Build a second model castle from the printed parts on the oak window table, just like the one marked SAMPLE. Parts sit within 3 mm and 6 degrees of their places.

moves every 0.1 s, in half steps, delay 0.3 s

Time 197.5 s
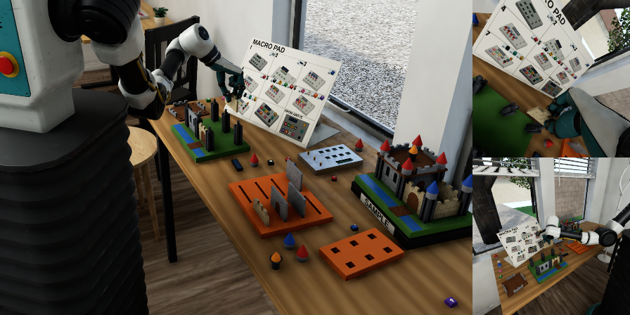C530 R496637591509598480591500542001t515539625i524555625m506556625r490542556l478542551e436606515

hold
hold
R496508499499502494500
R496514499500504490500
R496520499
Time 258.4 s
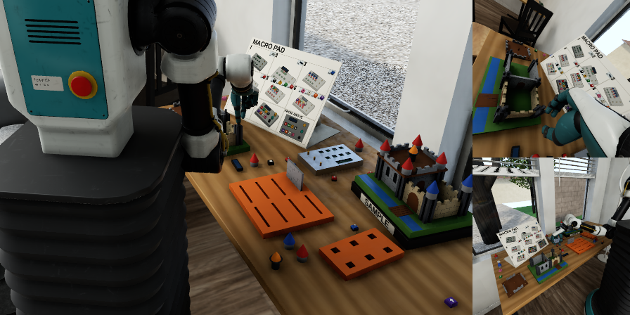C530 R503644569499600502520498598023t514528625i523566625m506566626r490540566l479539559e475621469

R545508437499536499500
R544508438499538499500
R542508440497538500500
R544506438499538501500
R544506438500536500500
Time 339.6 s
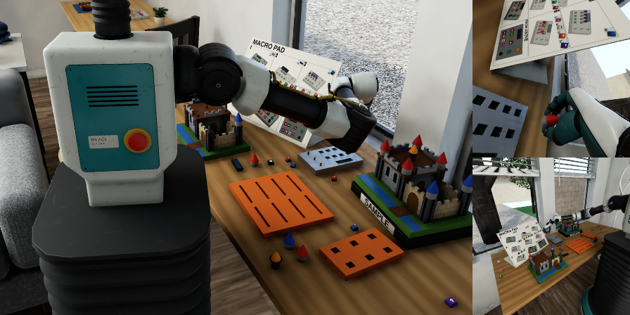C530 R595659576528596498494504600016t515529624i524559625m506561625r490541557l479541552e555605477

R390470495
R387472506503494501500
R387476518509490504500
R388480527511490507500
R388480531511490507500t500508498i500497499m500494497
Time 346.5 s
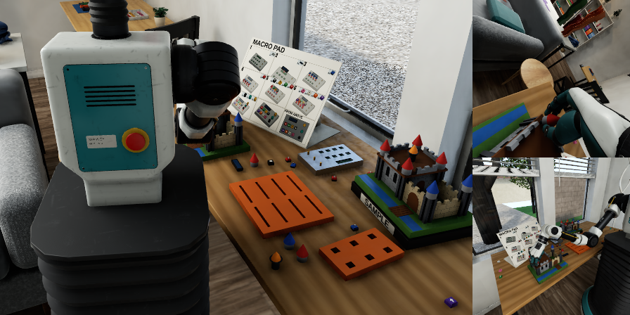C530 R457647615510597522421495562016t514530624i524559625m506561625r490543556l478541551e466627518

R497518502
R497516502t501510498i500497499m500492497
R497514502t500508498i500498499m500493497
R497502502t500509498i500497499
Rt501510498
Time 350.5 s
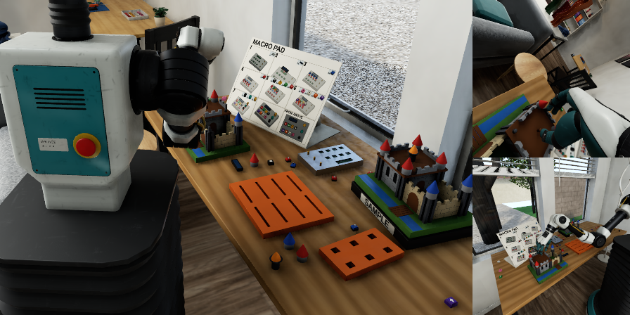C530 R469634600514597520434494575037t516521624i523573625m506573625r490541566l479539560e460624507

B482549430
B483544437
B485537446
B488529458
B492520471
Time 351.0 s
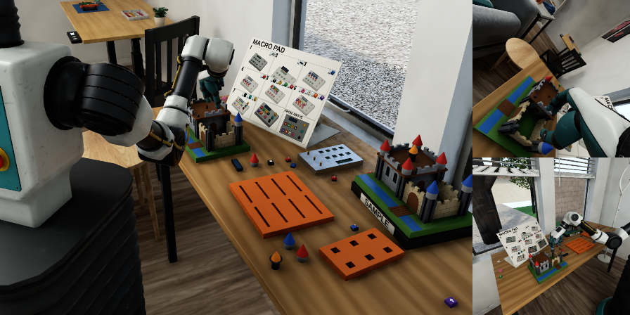C530 R483634575519597515457495590037t516521624i523573625m506573625r490541566l479539560e450624488

B496511485
hold
hold
hold
hold
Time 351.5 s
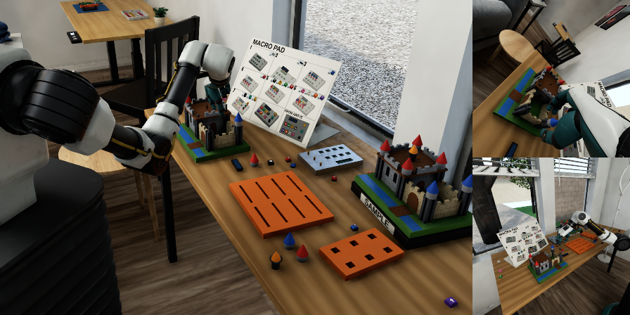C530 R487635564520597513467495594037t516521624i523573625m506573625r490541566l479539560e442624479

hold
hold
hold
hold
hold
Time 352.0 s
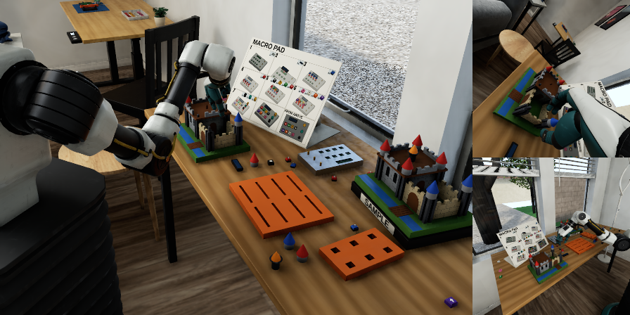C530 R486634563520597513467495594037t516521624i523573625m506573625r490541566l479539560e442624479

hold
R521504481500500500500t499497500i500502500m500502500
R547510465
R572516451500498500500m500502500
R582518445500496500500t500499500
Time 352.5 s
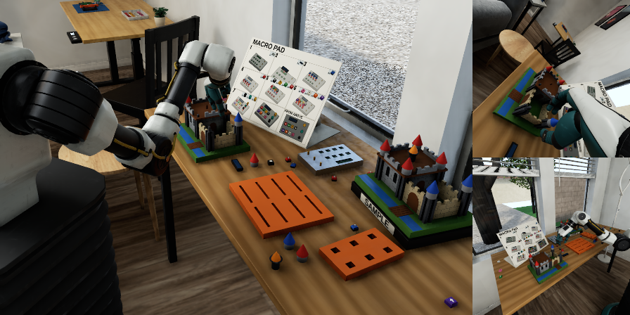C530 R487635563520597513467494594037t516521624i523573625m506573625r490541566l479539560e442624479

R586520436497494501500
R585522429497492501500
R580522426497490501500
R576522420497488501500
R567524415496486503500
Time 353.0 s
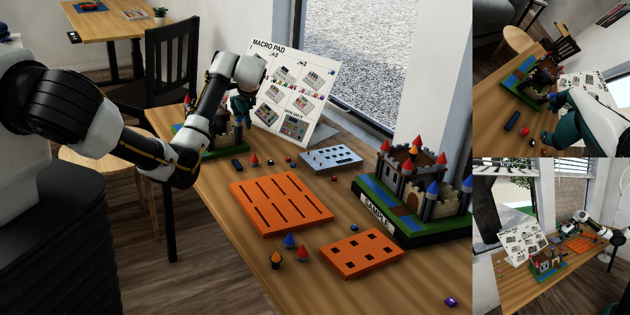C530 R508639550519597512465495594042t515518624i523575625m506575625r490541566l479539560e458626468

R564524409496482503500
R556526403496480503500
R550524397494478504500
R541524393494476504500
R534522392494474504500
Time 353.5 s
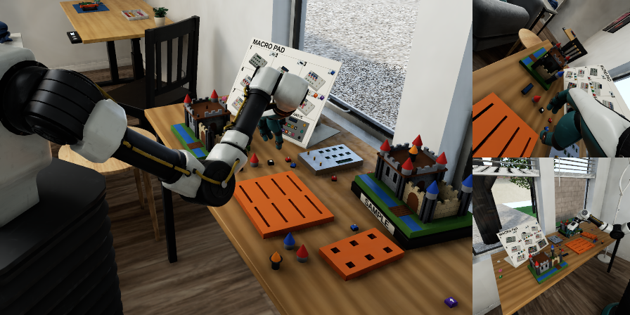C530 R527645529516598512453497588042t515518624i523575625m506575625r490541566l479539560e477625449

R525522387493472505500
R517520386493472505500
R508522383493470505500
R500520384491468504500
R491516384491466504500
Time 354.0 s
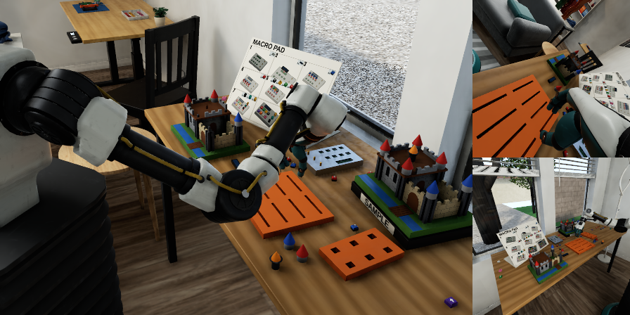C530 R537651502510599509434500575042t515518624i523575625m506575625r490541566l479539560e490618427

R486516385492464503500
R481516387492464503500
R476514392491466504500
R478510410494474504500
R482508433496482503500
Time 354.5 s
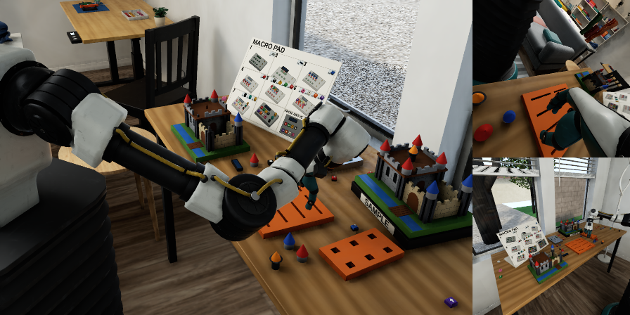C530 R536657473504600504414501552042t515518624i523575625m506575625r490541566l479539560e495610408

R490502462498490499500
hold
R497496492
hold
hold
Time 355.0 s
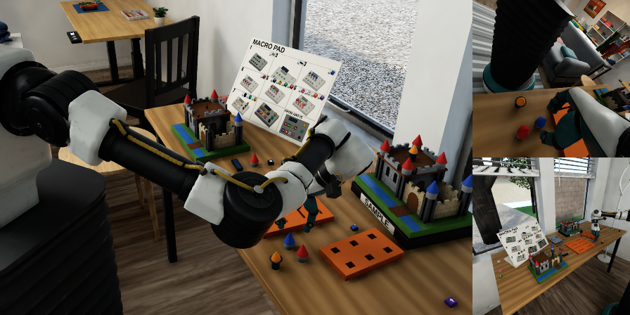C530 R532660457500600500406500535042t515518624i523575625m506575625r490541566l479539560e496602396

R489512499
R484528505500504496500
R484540505
R491542500
R495542497
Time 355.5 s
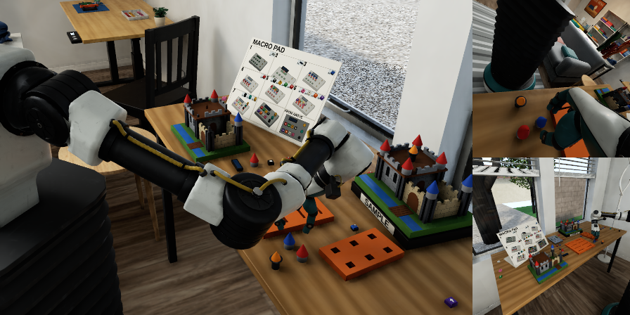C530 R532662458500600500406500535042t515518624i523575625m506575625r490541566l479539560e496603397

R496536496
R495528493
R496518494
R496508494
hold
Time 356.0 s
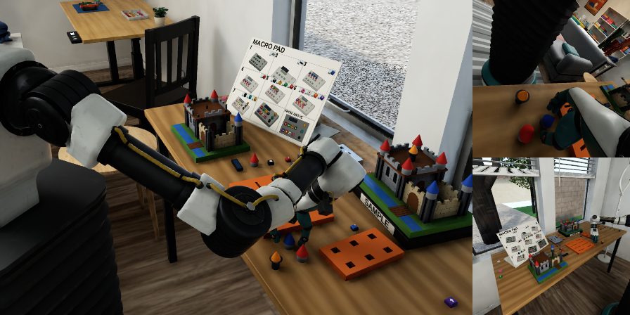C530 R530673459500600499407500536042t515518624i523575625m506575625r490541566l479539560e492612400

hold
R499496493t500506500i500495500m500495500
R502496492
Ri500495500m500495500
Rt500504500i500495500m500495500
Rt500504500i500495500m500495500
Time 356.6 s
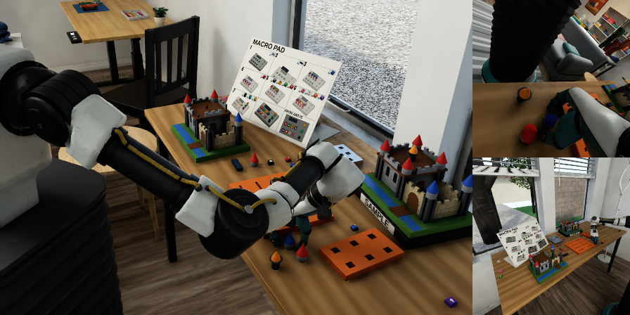C530 R530675459500600499407501536037t515521624i523572625m506573625r490541566l479539560e491614401

Rt500504500i500495500m500495500
Rt500505500i500495500m500495500
R496496494t500505500i500495500m500495500
Rt500505500i500495500m500495500
Rt500500499i500495500m500500499
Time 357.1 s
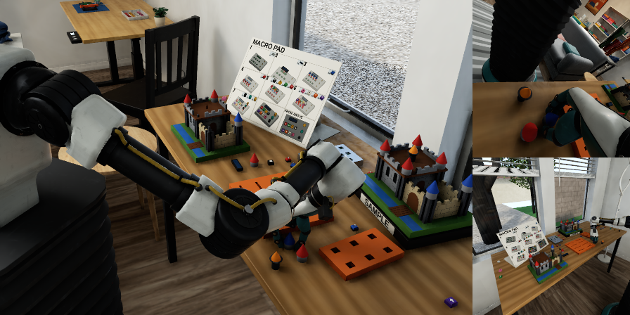C530 R531675459500600499407501536023t515527625i523565625m506565625r490541566l479539560e491614402

Rt500505499i500499499m500498499
Rt501510497i500498498m500496498r500500498l500501498
Rt501513497i499497498m500495498r500500497l501500497
Rt501509498l501501497
Rr500500497l501501497
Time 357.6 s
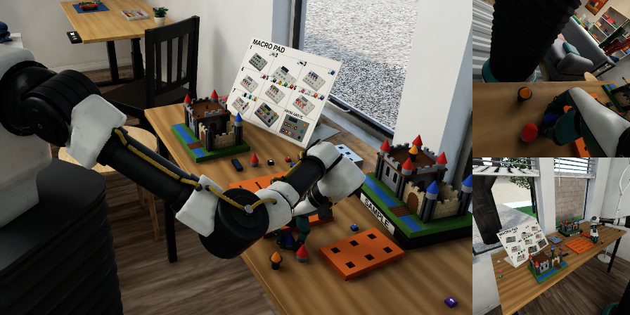C530 R531675459500600499407501536018t515529625i524561625m507563625r490541566l479539560e491614402

R496492494r500500497
R497472496r500500497l500500498
R496452503501504498500r500500497l500500498
R494450521501514498500
R488460541501528498500r500501497l500501498
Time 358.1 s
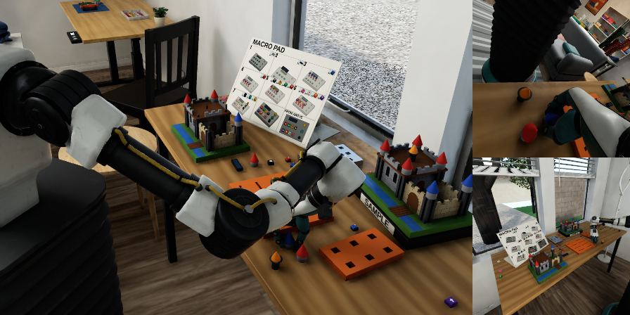C530 R530675459500600499407500536016t516530624i523561625m507562625r490541561l479540555e491614402

R486468558501536498500
R485468566502540496500
R483470570502540496500t500509497i500495499r499501498l500501499
R484470568501540498500t500510497m499495498
R485470569501540498500t500511497i499495499m499494498r500501499
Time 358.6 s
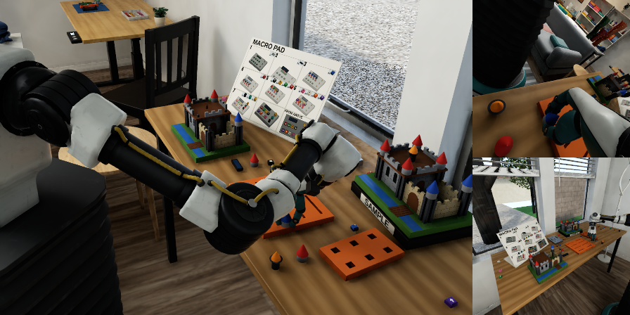C530 R529665469500600499415500553016t516530624i523561625m507562625r490541557l478541552e493611401

R485470571501540498500l500500499
R483470570501540498500
R482470571501540498500t501511497i499495498
R482470571501540498500
R482472571500540500500
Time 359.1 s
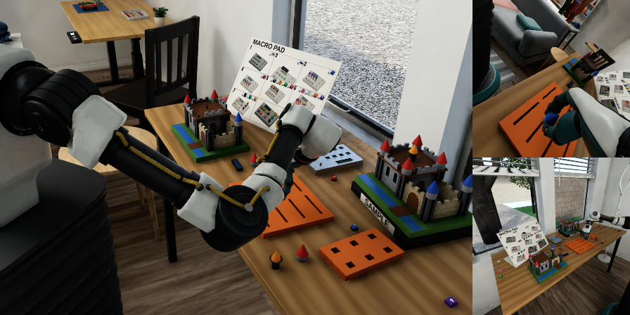C530 R525657489500600499438501579016t515531624i523561625m506562625r490542556l478542551e491616407

R482472571500540500500
R481472573501538498500
R481472573501538498500
R480474571501538498500
R475478568498532499500
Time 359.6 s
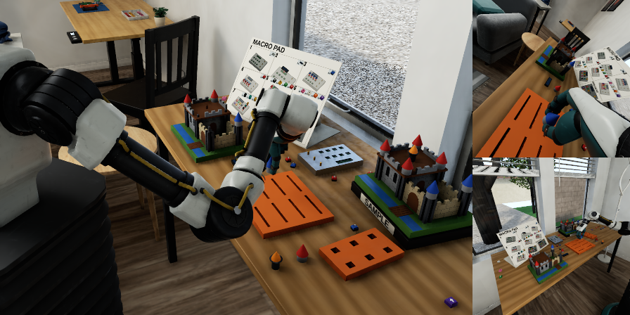C530 R521650508499600499470501595016t515531624i523561625m506562625r490543556l478542551e485624421

R468484564498524499500
R461492559499514497500
R461498550
R460502545
R461502543
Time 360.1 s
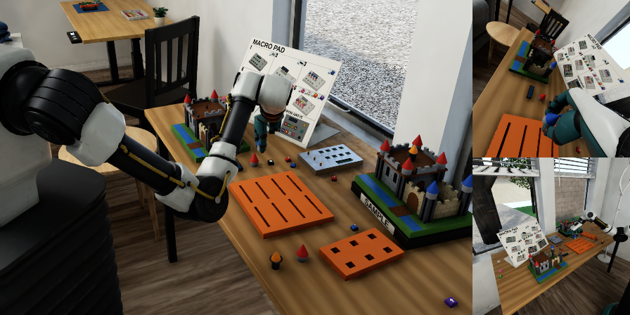C530 R516644526499600499497501600016t515531624i523561625m506562625r490543556l478542551e474631443

R459504542
R459502542
R458502544
R460502545
R460504545
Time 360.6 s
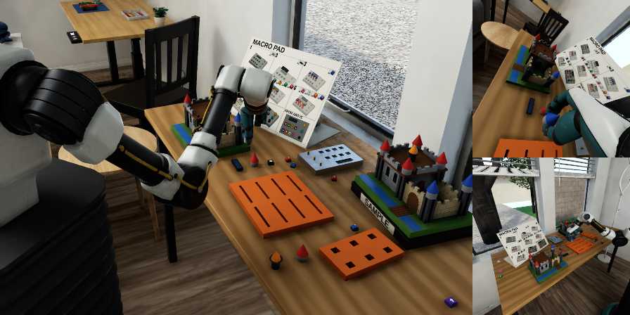C530 R507644537500600499498501600016t515531624i523561625m506562625r490543556l478542551e463632457

R458502544
R459502542
R459502542
R459504542
R458502544
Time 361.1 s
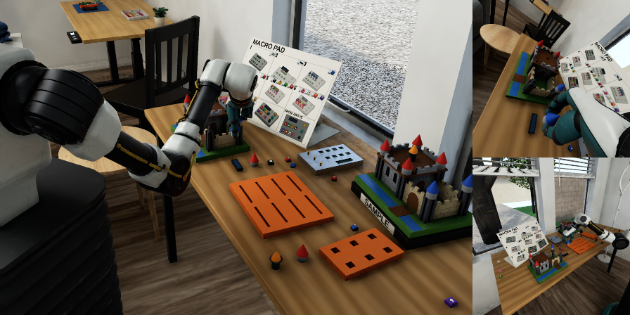C530 R497645548500600499498501600016t515531624i523561625m506562625r490543556l478542551e453630467

R458502544
R459504542
R459502542
R459502542
R462502539
